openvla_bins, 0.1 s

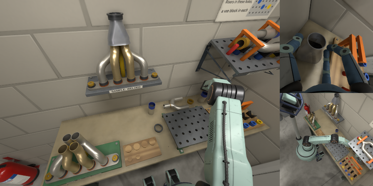R 698 9 857, 84 22 49, 23 68 -69, 46, tips 0 -74 147, 8 5 147, -8 5 147. Base. Head -14 45. Camera 1461, 0 -71 -70

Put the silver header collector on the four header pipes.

129 128 130 128 128 128 84 128 128 128 128 128 128 128 128 128 128 128 128 128 128
